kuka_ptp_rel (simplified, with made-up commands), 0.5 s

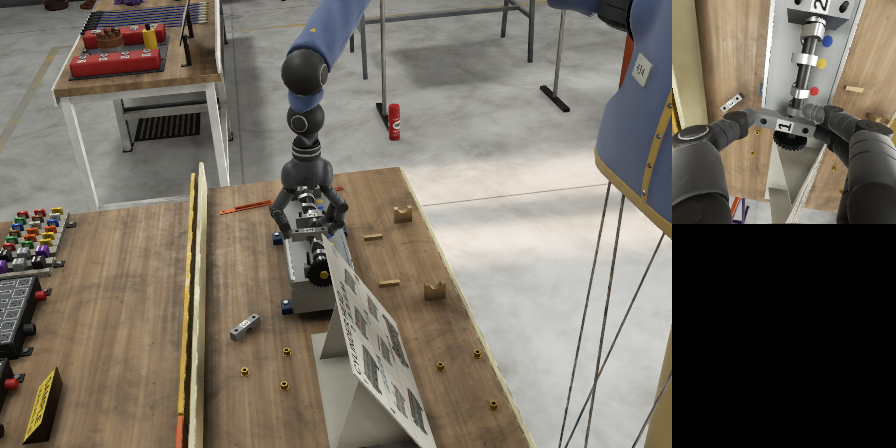R joints 104 44 -124 107 -63 0 -34, 743 -303 212, 5 0 -100, -100 -6 -5, 64, tips 0 -47 177, 15 31 170, -15 49 172. Torso joints 891. Base. Camera 873 1090 1081, -12 -84 -52, -98 17 -5

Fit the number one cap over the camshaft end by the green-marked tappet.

PTP_REL {A1 -0.75, A2 -1.37, A3 -0.31, A4 2.04, A5 0.92, A6 -1.57, A7 -0.24}
GRIP(48.9)
